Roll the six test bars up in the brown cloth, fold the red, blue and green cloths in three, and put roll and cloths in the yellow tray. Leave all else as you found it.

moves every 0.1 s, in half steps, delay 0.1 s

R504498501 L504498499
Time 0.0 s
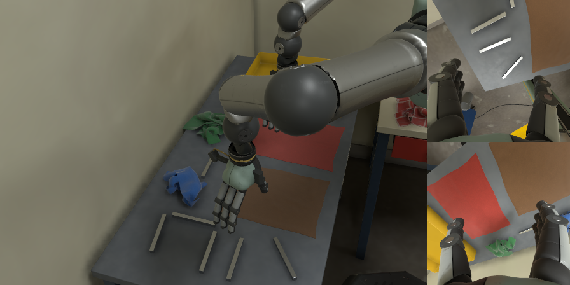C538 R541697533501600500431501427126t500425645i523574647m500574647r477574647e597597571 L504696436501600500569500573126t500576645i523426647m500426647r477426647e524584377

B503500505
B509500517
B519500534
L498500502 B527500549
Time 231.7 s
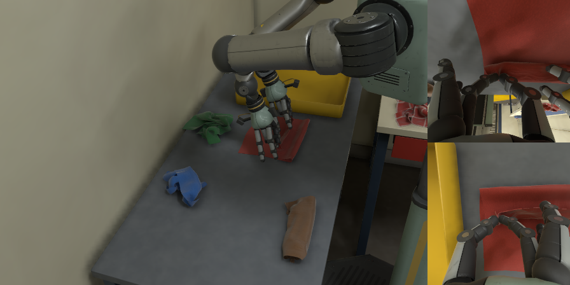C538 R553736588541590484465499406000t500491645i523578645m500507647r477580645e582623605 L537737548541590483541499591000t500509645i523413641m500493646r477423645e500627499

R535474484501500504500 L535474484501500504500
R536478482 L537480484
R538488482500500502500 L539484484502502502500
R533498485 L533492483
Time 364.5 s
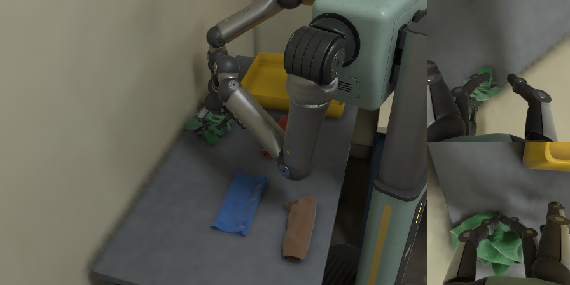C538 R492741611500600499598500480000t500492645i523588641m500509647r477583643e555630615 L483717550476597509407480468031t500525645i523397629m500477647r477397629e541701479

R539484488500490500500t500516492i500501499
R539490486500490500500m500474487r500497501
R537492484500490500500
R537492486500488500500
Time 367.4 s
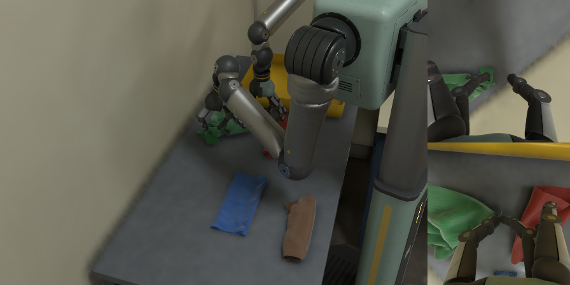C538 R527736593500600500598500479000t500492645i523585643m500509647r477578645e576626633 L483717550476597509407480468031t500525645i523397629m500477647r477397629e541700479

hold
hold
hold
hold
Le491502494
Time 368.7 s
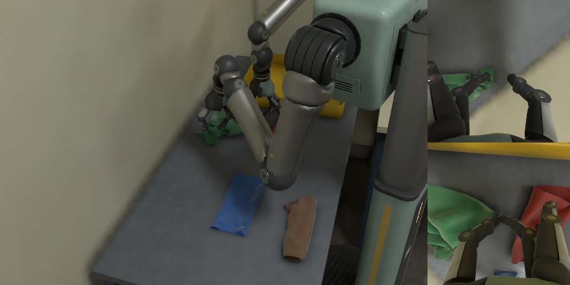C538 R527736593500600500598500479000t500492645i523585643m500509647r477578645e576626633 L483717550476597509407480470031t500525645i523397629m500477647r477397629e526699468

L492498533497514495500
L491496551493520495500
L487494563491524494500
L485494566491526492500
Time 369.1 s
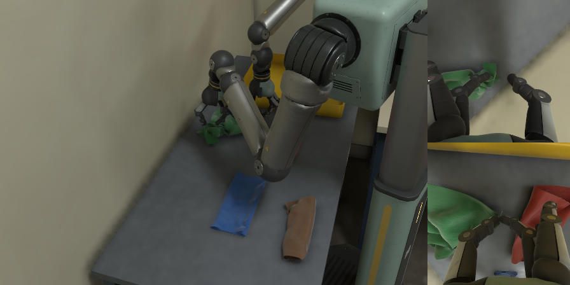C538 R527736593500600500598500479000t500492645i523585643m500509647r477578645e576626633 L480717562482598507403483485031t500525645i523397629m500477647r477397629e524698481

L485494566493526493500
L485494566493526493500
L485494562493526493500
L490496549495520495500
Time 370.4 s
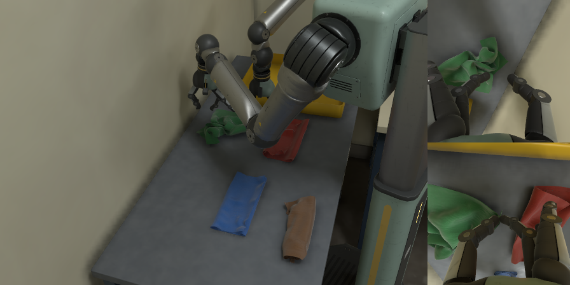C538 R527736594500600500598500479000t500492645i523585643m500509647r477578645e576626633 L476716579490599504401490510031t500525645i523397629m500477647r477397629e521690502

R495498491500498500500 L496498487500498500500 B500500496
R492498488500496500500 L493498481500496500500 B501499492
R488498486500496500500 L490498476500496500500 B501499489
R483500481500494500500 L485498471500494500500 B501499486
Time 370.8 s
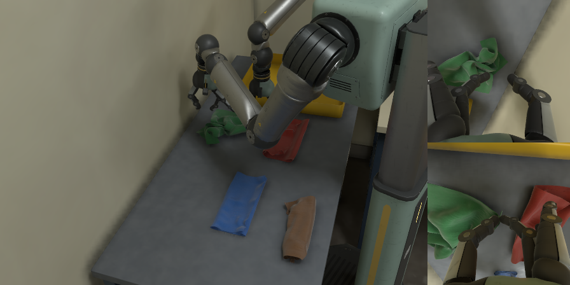C538 R527736593500600500598500479000t500492645i523585643m500509647r477578645e577626633 L476716579490599504401490510031t500525645i523397629m500477647r477397629e521691502

R480500476500492500500 L483500467500492500500 B501499483
R476498474500492500500 L480498460500492500500 B501498480
R474498473500492500500 L481498458500492500500 B501498479
R474498473500492500500 L481498458500492500500 B502498479
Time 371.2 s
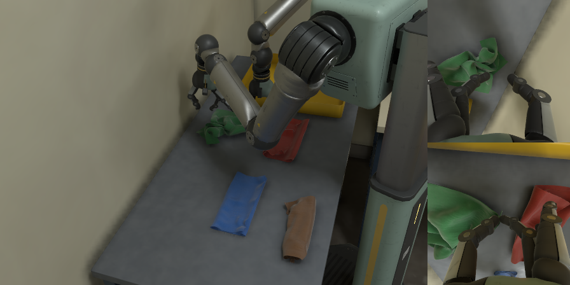C538 R527736593500600499598500479000t500492645i523585643m500509647r477578645e578627631 L476716579490599504401490509031t500525645i523397629m500477647r477397629e521692503

R474498473502492500500 L479498456500492500500 B502498478
R474498473502492500500 L477498458500492500500 B501499478
R476498474500492502500 L478500460500490500500 B501499479
R478498474500492502500 L482498460500492500500 B501499481
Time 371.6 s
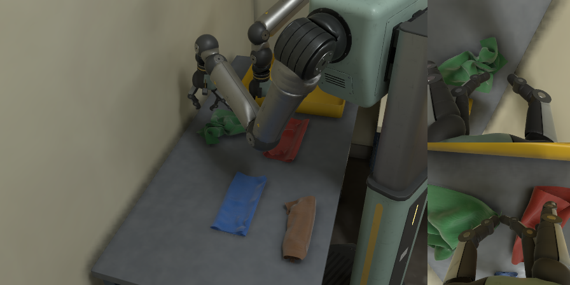C538 R527736593500600500598500479000t500492645i523585643m500509647r477578645e580627629 L476716579490599504401490509031t500525645i523397629m500477647r477397629e521694504

R479498478500492500500 L486498465500494500500e489504480 B501498483
R485498483500494500500 L488500474500494500500e489502484 B501499485
R488498486500496500500 L490498478e493502491 B501499488
R491500490 L492498485500496502500e499500496 B501500492
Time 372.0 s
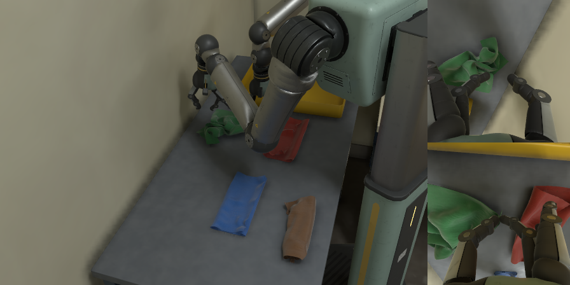C538 R527736594500600500598500479000t500492645i523585643m500509647r477578645e582628627 L476716579490599504401490510031t500525645i523397629m500477647r477397629e520695504

R495498493500498500500 Le498498500
L501498496500500500500
hold
hold
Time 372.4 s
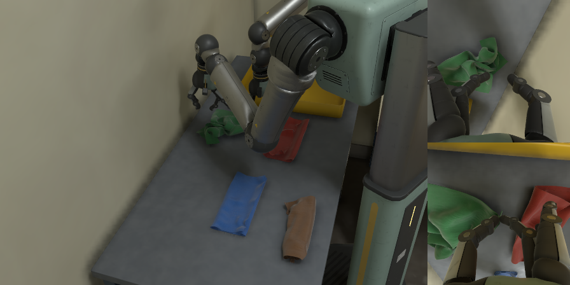C538 R527736593500600500598500479000t500492645i523585643m500509647r477578645e582628627 L476716579490599504401490510031t500525645i523397629m500477647r477397629e520695504

hold
L504500513500504500500
L505502529498510498500
L508504548497516495500
L508506562497522493500
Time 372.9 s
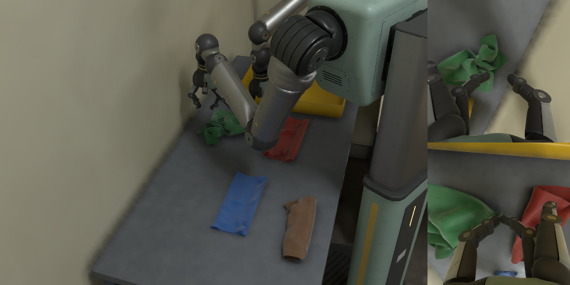C538 R527736593500600500598500479000t500492645i523585643m500509647r477578645e582628627 L477717583492600503401491514031t500525645i523397629m500477647r477397629e520694509

L511508569497524493500
L511506569497524493500
L511506567497522495500
L511508567497522495500
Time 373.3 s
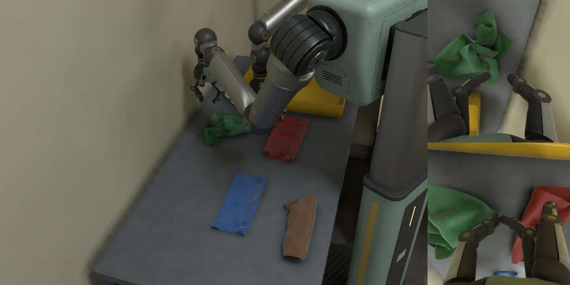C538 R527736593500600500598500479000t500492645i523585643m500509647r477578645e582628627 L479719600498600501406497534031t500525645i523397629m500477647r477397629e519687522

L516514564499520496500
L520518562498516498500
L524524559500512500500
L527528553502510500500
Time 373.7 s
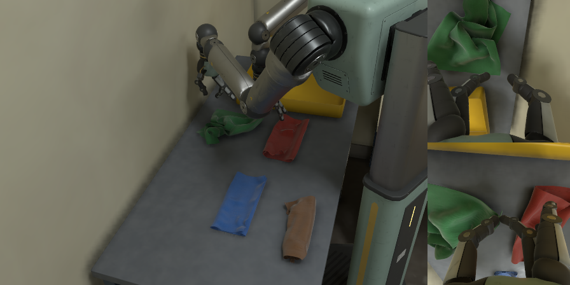C538 R527736593500600500598500479000t500492645i523585643m500509647r477578645e582628627 L482722612500600499410500544031t500525645i523397629m500477647r477397629e518680532

L530538540502508500500
L530544525502506500500
L525542508
L518532499
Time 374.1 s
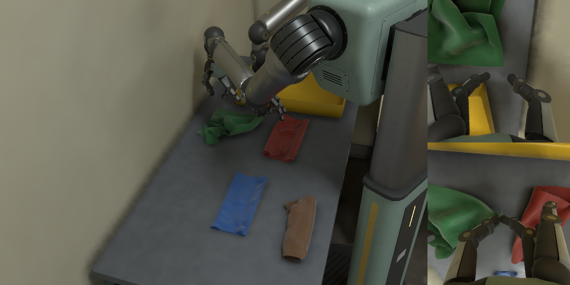C538 R527736593500600500598500479000t500492645i523585643m500509647r477578645e582628627 L488731620500600500413500549031t500525645i523397629m500477647r477397629e519678535

L511516496
hold
L500498498
hold
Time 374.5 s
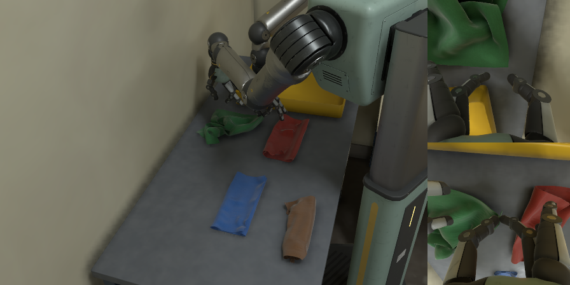C538 R527736593500600500598500479000t500492645i523585643m500509647r477578645e582628627 L490735620500600500413500549031t500525645i523397629m500477647r477397629e520678534

L501498496
L501504494498498498500
L503512492498496498500
L504520490499492496500
L504528487497490495500
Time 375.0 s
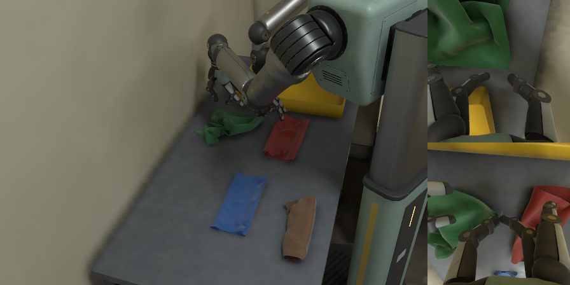C538 R527736593500600500598500479000t500492645i523585643m500509647r477578645e582628627 L490739618502600499411503545031t500525645i523397629m500477647r477397629e520679534

L504530490499492496500
L503530494
L503524496
L500516498
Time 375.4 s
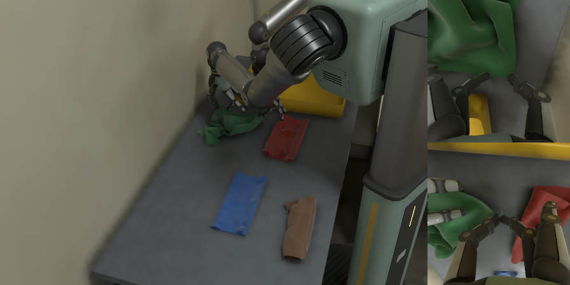C538 R527736593500600500598500479000t500492645i523585643m500509647r477578645e582628627 L491744618504600498410504543031t500525645i523397629m500477647r477397629e520679534

L500506498
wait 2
L503500496t500497501m500504500
L505500497t500496501m500506500
L505500495
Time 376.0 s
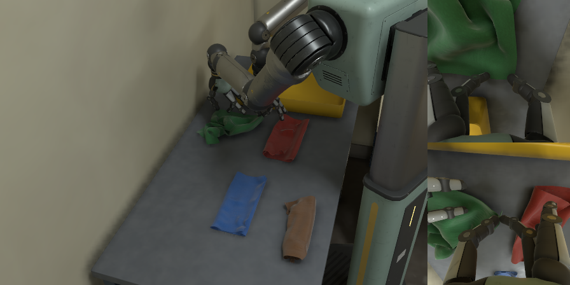C538 R527736593500600500598500479000t500492645i523585643m500509647r477578645e582628627 L491745618504600499410504543026t500523645i523397629m500479647r477397629e520679534

L507500495t500495500m500506500
L507502495t500494500m500506500
L507502495t500494500m500506500
Lt500494500m500506500
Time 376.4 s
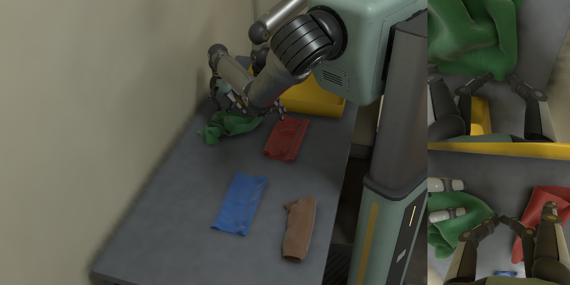C538 R527736593500600500598500479000t500492645i523585643m500509647r477578645e582628627 L492745617503600499410504543014t500518645i523397629m500486647r477397629e521680533

L505500495t500494500m500506500
L507500495t500495500m500506500
L507500495t500495500m500506500
L507500495t500495500m500506500
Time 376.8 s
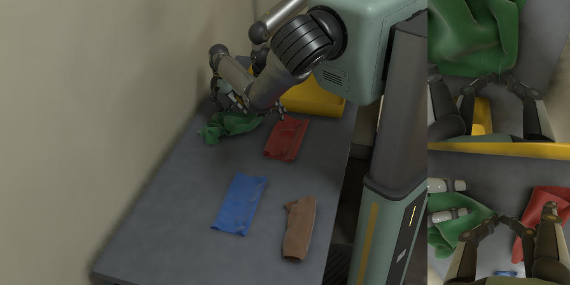C538 R527736593500600500598500479000t500492645i523585643m500509647r477578645e582628627 L493745617504600499410504543003t500512645i523397629m500492647r477397629e521680533

L505500495t500495500m500506500
L505502495t500494499m500507499
L505502495t500491496i500501501m500513494r500502502
L507504495t500483492i500504503m500524487r500506505
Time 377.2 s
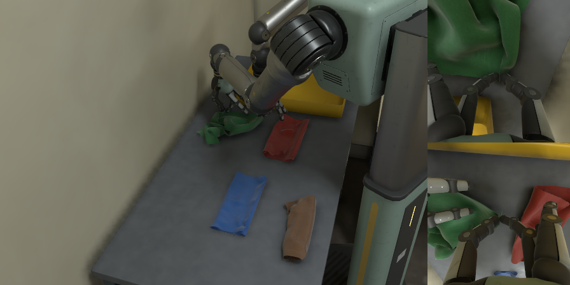C538 R527736593500600500598500479000t500492645i523585643m500509647r477578645e582628627 L494745616504600499410504543000t500512646i523398629m500494648r477397629e522681532

L507504495t500477488i500507506m500532480
L505502495i500507505r500506505
Li500506505r500506505
Li500506505r500506505
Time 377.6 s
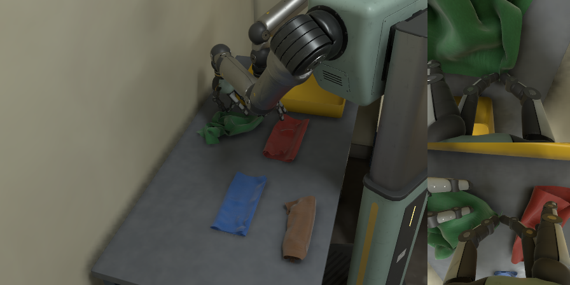C538 R527736593500600500598500479000t500492645i523585642m500509647r477578645e582628627 L494745616504600499410504543000t500511646i523405636m500494648r477404635e522681532

Li500507504r500507505
Rt500517491m500473486 Lt500478489i500506504m500531481
Rm500472485 Lt500479489i500505503m500530481
Rt500518491 Li500507504m500530482r500503502
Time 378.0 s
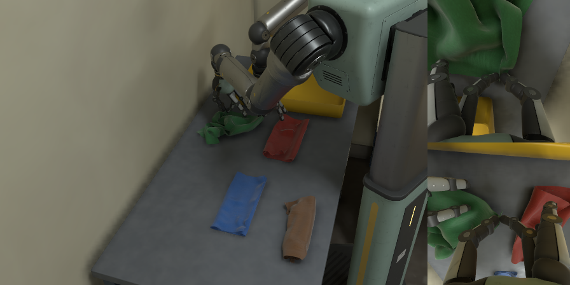C538 R527736593500600500598500479000t500492645i523585642m500509647r477578645e582628627 L494745616504600499410504543000t500511646i523412640m500494648r477411640e522681532

Li500505503r500503502e485490508
Lt500479490i500504502m500529483r500503502
Li500503501e480484511
Lt500480490e477480514
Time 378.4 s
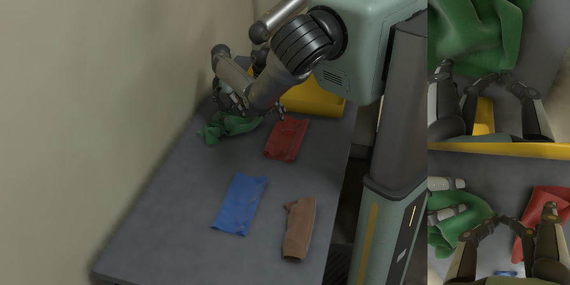C538 R527736593500600500598500479000t500492645i523585642m500509647r477578645e582628627 L494745616503600499410504543000t500511646i523418643m500494648r477414642e520680533

Li500503501e475480514
Li500504501e475478516
Le473474518
Lr500499499e471472517
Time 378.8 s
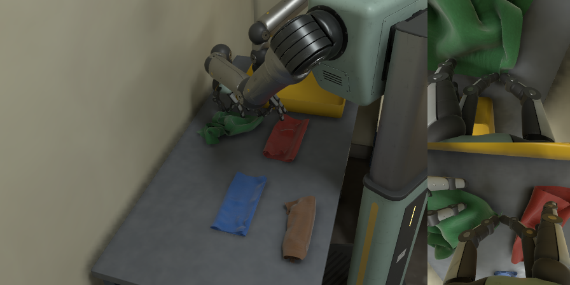C538 R527736593500600500598500479000t500492645i523585642m500509647r477578645e582628627 L494745616503600499410504543000t500511646i523423645m500494648r477414642e515676535

Le468468519
Lr500500499e466464521
Lr500502501e466462521
L503502496r500504502e468460521
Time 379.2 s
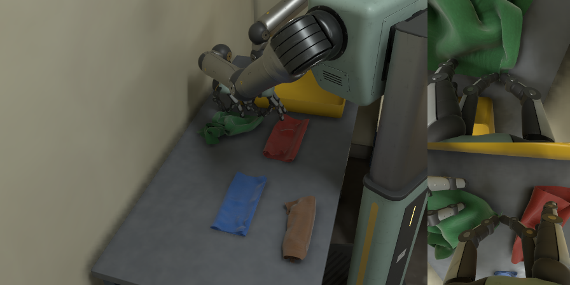C538 R527736593500600500598500479000t500492645i523585642m500509647r477578645e582628627 L494745616503600499410503543000t500511646i523423645m500494648r477415642e509670538

Lr500505503e472458522
Lr500504502e476456522
Lr500503501e480458521
Le484460522
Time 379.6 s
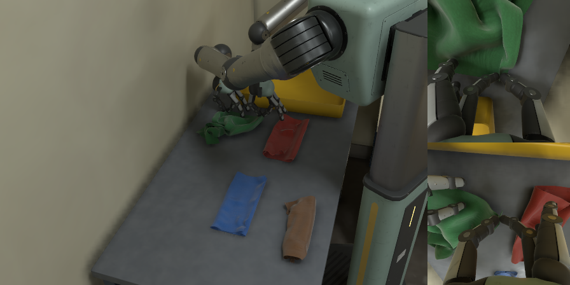C538 R527736593500600500598500479000t500492645i523585642m500509647r477578645e582628627 L494745616503600499410504543000t500511646i523423645m500494648r477420644e504662542

Lr500502501e488462520
Lr500502501e492462521
Le498464522
L503502496e503468521
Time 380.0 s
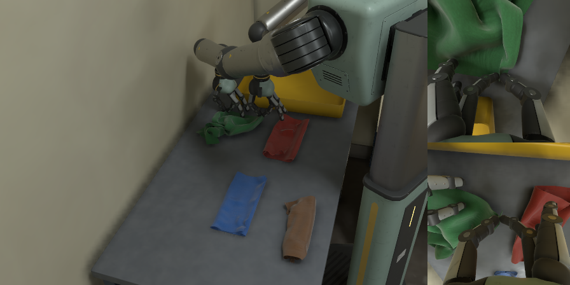C538 R527736593500600500598500479000t500492645i523585642m500509647r477578645e582628627 L494745616503600499410504543000t500511646i523423645m500494648r477422645e502656545

Le502464523
R500496498500504500500 L499492494500502500500
R500494498500510500500 L495478491500504500500
R498492498500516500500 L494466489502506502500
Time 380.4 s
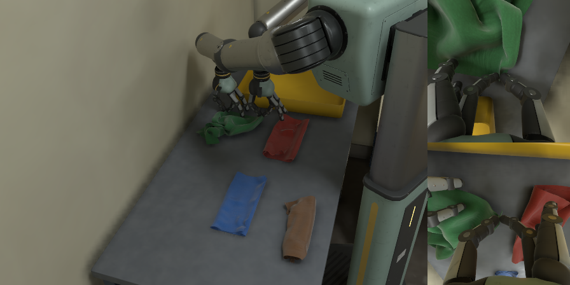C538 R527735593500600500597500474000t500492645i523585642m500509647r477578645e582628627 L493742616503600498411503545000t500511646i523423645m500494648r477422645e500652546

R500490498500518500500 L492456488501508504500
R500488498500520500500 L491452490504508503500e466470494
R500488498500522500500 L486450485504502503500e449448491
R500486498500524500500 L480450472502494500500e439446479
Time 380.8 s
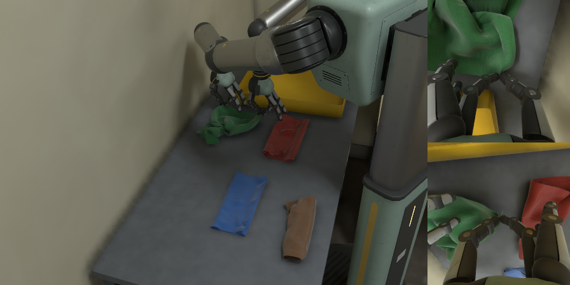C538 R526734593500600500592500462000t500492645i523585642m500509647r477578645e582628627 L491734614500600501412500548000t500511646i523423645m500494648r477422645e491647543

R494478497502516498500 L476454463502484498500e437458465
R489466496504502499500 L474458461505478497500e441470455
R485460495506486499500 L472460459507476497500e445472456
R484458497509478497500 L472458461507474497500e448466457
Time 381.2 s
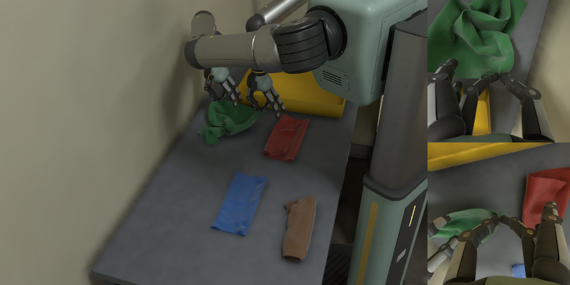C538 R524727593500600502591501459000t500492645i523586642m500509647r477578645e580624627 L485725607501600504406500534000t500511646i523423645m500494648r477422645e477640533

R485458495507474497500e470456483 L474458463507474497500e453464455
R484458497507472497500e471444481 L476460463507474497500e457464454
R484458497507472497500e473448479 L476462463506474499500e460460451
R484460497509474497500 L480464462508476499500e464466451
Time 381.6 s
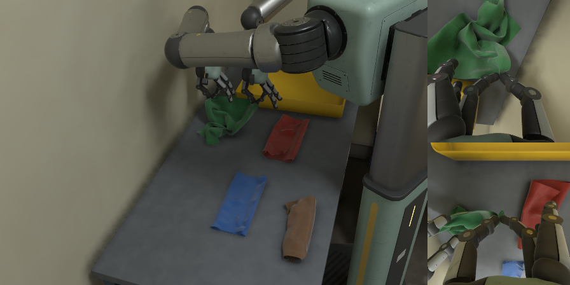C538 R520719593502600508598500478000t500492645i523586642m500509647r477578645e574614623 L479716599501600510401500515000t500511646i523423645m500494648r477422645e466632522

R484462499510474500500 L482464462508476499500
R482462499510474502500 L482464462508476499500
R480462499510474502500e481462479 L482464464510476500500
R480464499510474500500e477448470 L484466465510476500500
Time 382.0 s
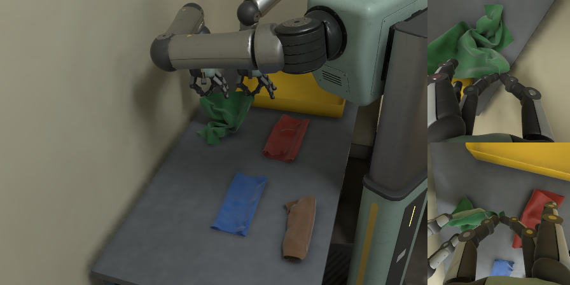C538 R516711593499599515600501497000t500492645i523586642m500509647r477578645e570606619 L475709592499599517400500497000t500511646i523423645m500494648r477422645e460629509

R482464499510474500500e481448470 L484466465510474500500
R482464499510474500500e486466477 L484464465510474502500
R482464499510474502500e489476482 L485466467510476502500
R479464503512474502500e491474482 L489466470510476504500
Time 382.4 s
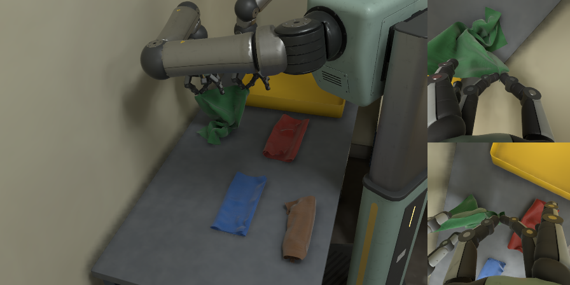C538 R511703593496597522599500517000t500492645i523586642m500509647r477578645e567597613 L471702584495597524402500478000t500511646i523423645m500494648r477422645e456627498

R479464503511474504500e493472483 L493468470510476504500
R480466501511476504500 L493466470511476504500
R480466501511476506500 L493466470511476504500
R480466501511474506500 L493468470509476506500
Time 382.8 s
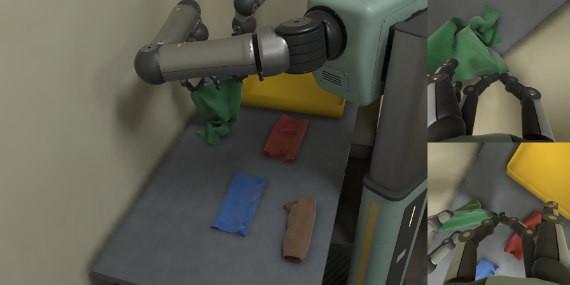C538 R506696594488595529594501535000t500492645i523586642m500509647r477578645e566591610 L468695578487594530408500461000t500511646i523423645m500494648r477422645e454625488

R477466502511474506500 L493468472509476506500
R479468503511476506500 L493468472511476506500
R479466503511476506500 L494468473511476506500
R480464501511474506500 L498468473509478506500e497478481
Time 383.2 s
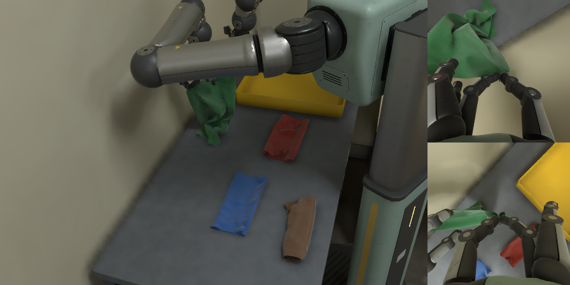C538 R500689594479592534585501552000t500492645i523586642m500509647r477578645e566585608 L466688572477591534417500445000t500511646i523423645m500494648r477422645e454623482

R478464500511474508500 L500466476509478508500e494456487
R477464502510476510500e506492501 L502464478509476510500e498442498
R477462504510476510500e505496505 L501462480509476510500e499438504
R479462505509476510500e513484508 L501464482509478510500e503434507
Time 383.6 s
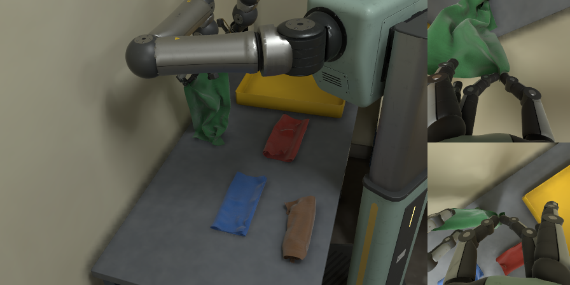C538 R494681595467587536574500567000t500492645i523586642m500509647r477578645e568582608 L465681567466587536427499431000t500511646i523423645m500494648r477422645e453611481

R477464502508476512500 L502466478509476510500e506426511
R477462502510476512500 L502464478509476510500e509424516
R478462500510476512500 L503462480509476510500e516418525
R477460502508476512500 L505462485507476509500e524410537
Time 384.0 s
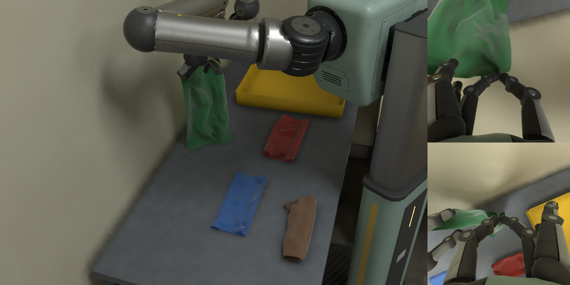C538 R487672595452581534559500581000t500492646i523586642m500509647r477578645e572577610 L464672562452581534442500418000t500511646i523423645m500494648r477422645e455595484

R479458505508476512500 L506460487506476511500e533404546
R479456507508476514500 L508458491506478513500e542404552
R476456508506476513500t500518490 L508458491506478513500e551406555
R479458507506476513500 L508460491506476511500e556416552
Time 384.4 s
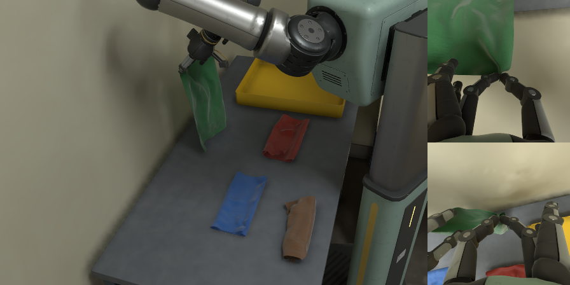C538 R481663597440575528543500590000t500492646i523586642m500509647r477578645e578574613 L464664560440574529456500410000t500511646i523423645m500494648r477422645e465574494

R481462503506480511500 L506466491505480509500e550436543
R488472502505486509500 L503472492503486509500e539456531
R494484501 L503484494501492504500e521478518
R498494500500498502500
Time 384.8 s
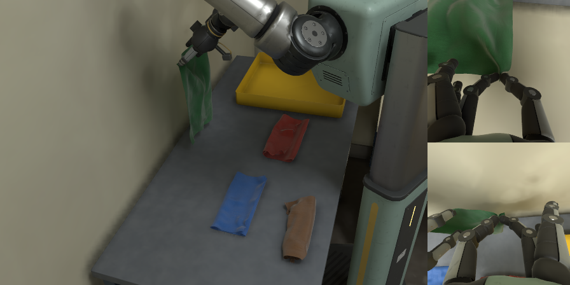C538 R479659597434571525535500594000t500492646i523586642m500508647r477578645e582573616 L465659559434571525465500406000t500511646i523423645m500494648r477422645e473563501

R500498498
hold
hold
L504498501
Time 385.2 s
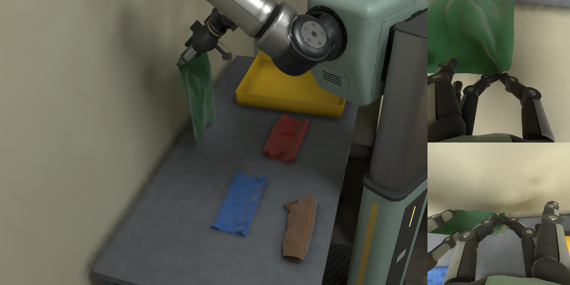C538 R478659597434571525535500594000t500492646i523586642m500508647r477578645e582573616 L464659559434571525465500406000t500511646i523423645m500494648r477422645e473563501

R506498499
R506498501
hold
hold
